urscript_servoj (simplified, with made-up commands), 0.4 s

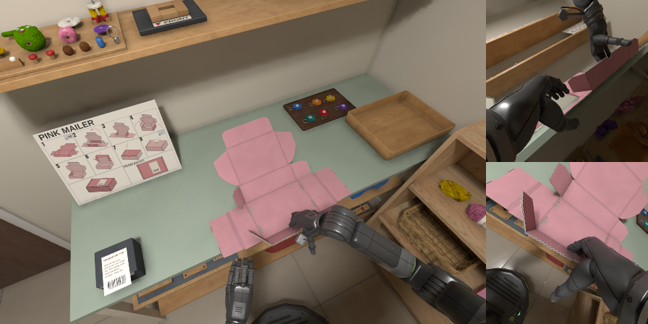R joints 20 24 -37 116 23 -92 38, 380 -100 855, -23 5 -97, 96 17 -22, 96, tips 15 -13 123, 21 104 125, 4 106 125, -13 107 121, -27 102 103. L joints -32 8 -10 108 -27 25 22, 333 107 838, 81 -29 -51, -43 28 -86, 60, tips 15 -9 125, 21 -84 125, 4 -84 125, -12 -85 122, -28 -87 109. Torso joints 353. Base. Camera 169 130 1640, 58 -13 -80, -28 -96 -4
right: servoj([0.3565, 0.4195, -0.6522, 2.0332, 0.3989, -1.6130, 0.6599])
right: rq_move(0)
right: set_thumb([0.015, -0.013, 0.123])
right: set_index([0.021, 0.104, 0.125])
right: set_middle([0.004, 0.106, 0.125])
right: set_ring([-0.013, 0.107, 0.121])
right: set_little([-0.027, 0.102, 0.103])
left: servoj([-0.5527, 0.1451, -0.1725, 1.8774, -0.4696, 0.4298, 0.3816])
left: rq_move(97)
left: set_thumb([0.015, -0.009, 0.125])
left: set_index([0.021, -0.084, 0.125])
left: set_middle([0.004, -0.084, 0.125])
left: set_ring([-0.012, -0.085, 0.122])
left: set_little([-0.028, -0.087, 0.109])
set_torso([0.353])
set_base([0.000, 0.000, 0.0000])

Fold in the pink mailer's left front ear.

right: servoj([0.3122, 0.4481, -0.6518, 2.1001, 0.3921, -1.6221, 0.6724])
right: set_index([0.022, 0.107, 0.124])
right: set_ring([-0.012, 0.107, 0.121])
right: set_little([-0.028, 0.105, 0.102])
left: rq_move(96)
left: set_index([0.021, -0.083, 0.125])
left: set_little([-0.027, -0.087, 0.109])
set_base([0.000, 0.000, -0.0002])
